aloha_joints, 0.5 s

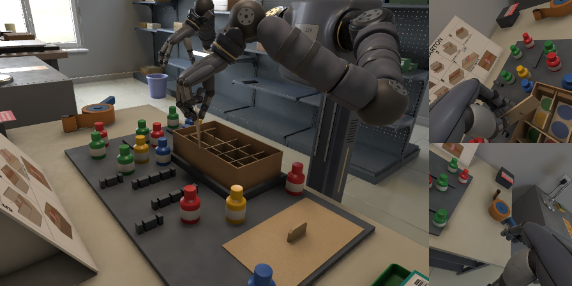R joints 55 58 -38 130 57 -98 54, 472 -246 191, 0 0 -100, 100 0 0, 96, tips 15 -12 123, 21 106 124, 4 106 125, -13 107 122, -28 104 102. L joints 59 46 -39 101 59 -86 19, 590 244 167, -3 2 -100, -94 33 3, 1, tips 15 -38 124, 23 -54 125, 7 -54 125, -10 -41 62, -21 -40 56. Torso joints 632. Base. Camera 824 847 386, -38 -83 -41, -91 41 3
[1.024, 0.803, -0.689, 1.761, 1.036, -1.500, 0.324, 0.01, 0.015, -0.038, 0.124, 0.023, -0.054, 0.125, 0.007, -0.054, 0.125, -0.010, -0.041, 0.062, -0.021, -0.040, 0.056, 0.968, 1.017, -0.656, 2.277, 1.000, -1.712, 0.934, 1.00, 0.015, -0.012, 0.123, 0.021, 0.106, 0.124, 0.004, 0.106, 0.125, -0.013, 0.107, 0.122, -0.028, 0.104, 0.102, 0.632, 0.000, 0.000, 0.000]

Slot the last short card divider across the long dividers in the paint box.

[1.010, 0.795, -0.674, 1.783, 1.234, -1.478, 0.016, 0.00, 0.016, -0.040, 0.123, 0.023, -0.053, 0.125, 0.007, -0.053, 0.125, -0.010, -0.041, 0.063, -0.021, -0.040, 0.057, 0.968, 1.018, -0.656, 2.277, 1.000, -1.712, 0.934, 1.00, 0.015, -0.012, 0.123, 0.021, 0.106, 0.124, 0.004, 0.106, 0.125, -0.013, 0.107, 0.122, -0.028, 0.104, 0.102, 0.632, 0.000, 0.000, 0.000]
